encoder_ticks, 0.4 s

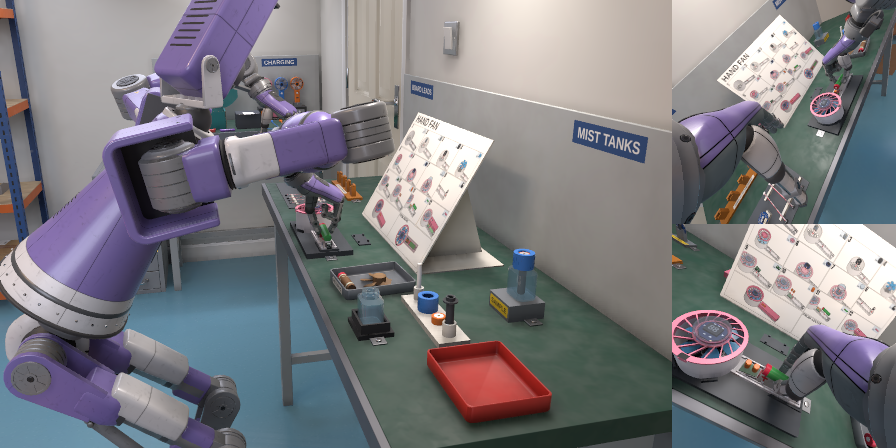R joints 136 6 -101 127 59 -91 126, 391 100 48, 0 11 -99, 100 0 0, 5, tips 15 33 124, 16 60 125, 7 45 63, -10 42 56. L joints 105 117 -53 120 125 -69 -29, 339 400 187, 0 0 -100, -82 57 0, 96, tips 15 12 123, 21 -106 124, 4 -106 125, -13 -107 122. Torso joints 287. Base. Camera 127 -1183 480, 21 93 -31, 97 -22 -1
3600,2112,901,3488,2716,1016,3478,5,15,33,124,16,60,125,7,45,63,-10,42,56,3247,3383,1449,3409,3473,1260,1720,96,15,12,123,21,-106,124,4,-106,125,-13,-107,122,287,0,0,2048

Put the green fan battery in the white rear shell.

3604,2083,893,3461,2743,995,3456,0,16,43,121,17,50,122,7,45,63,-10,43,56,3247,3383,1449,3408,3473,1260,1719,96,15,12,123,21,-106,124,4,-106,125,-13,-107,122,287,0,0,2048
